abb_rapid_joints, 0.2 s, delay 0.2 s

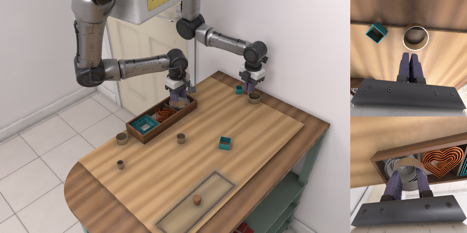R joints -27 1 -54 106 -21 -89 62, 78 47 100, 0 0 -100, -17 -99 0, 32. L joints -16 10 -2 108 10 -91 80, 293 278 92, 0 -1 -100, 97 -26 0, 4. Torso joints 613. Base. Camera 720 -802 928, -46 59 -66, 81 59 -3
T_ROB_R: MoveAbsJ [-27.1,1.2,-54.3,106.4,-21.1,-88.9,61.5], vmax, fine, tool0;
T_ROB_R: g_MoveTo 31.9;
T_ROB_L: MoveAbsJ [-16.2,10.2,-1.6,108.1,10.0,-91.3,79.6], vmax, fine, tool0;
T_ROB_L: g_MoveTo 4.4;
Set_torso [612.6];
Set_base [0.0,0.0,0.0];

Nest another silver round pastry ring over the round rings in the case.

T_ROB_R: MoveAbsJ [-27.6,-1.4,-56.1,102.9,-23.2,-87.8,63.3], vmax, fine, tool0;
T_ROB_R: g_MoveTo 34.0;
T_ROB_L: MoveAbsJ [-13.6,10.5,1.8,104.8,11.0,-91.2,81.1], vmax, fine, tool0;
T_ROB_L: g_MoveTo 7.2;
Set_base [0.0,0.1,0.0];
